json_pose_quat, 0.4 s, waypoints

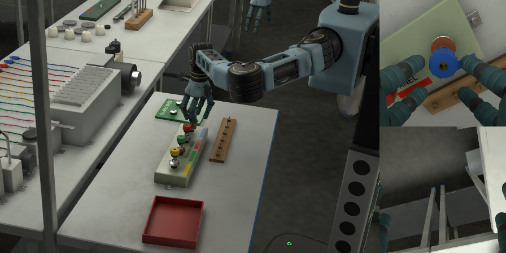R 426 -205 284, 0 0 -100, 0 100 0, 112, tips 19 -66 131, 19 66 131, -19 66 131, -19 -66 131. L 419 293 106, 0 0 -100, -27 -96 0, 33, tips 19 25 131, 19 -25 131, -19 -24 131, -19 24 131. Base. Camera -331 1830 981, 40 -79 -47, -88 -48 6
{"right": {"position": [0.426, -0.205, 0.284], "rotation": [0.001, 0.000, -1.000, 0.000], "gripper": 0.112, "thumb": [0.019, -0.066, 0.131], "index": [0.019, 0.066, 0.131], "middle": [-0.019, 0.066, 0.131], "ring": [-0.019, -0.066, 0.131]}, "left": {"position": [0.419, 0.293, 0.106], "rotation": [0.000, 0.990, -0.138, 0.001], "gripper": 0.033, "thumb": [0.019, 0.025, 0.131], "index": [0.019, -0.025, 0.131], "middle": [-0.019, -0.024, 0.131], "ring": [-0.019, 0.024, 0.131]}, "base": [0.000, 0.000, 0.000]}

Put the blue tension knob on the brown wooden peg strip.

{"right": {"position": [0.426, -0.205, 0.285], "rotation": [0.000, 0.000, -1.000, 0.000]}, "left": {"position": [0.430, 0.305, 0.106], "rotation": [0.002, 0.821, -0.570, 0.000], "gripper": 0.022, "thumb": [0.019, 0.021, 0.131], "index": [0.019, -0.018, 0.131], "middle": [-0.019, -0.018, 0.131], "ring": [-0.019, 0.018, 0.131]}}
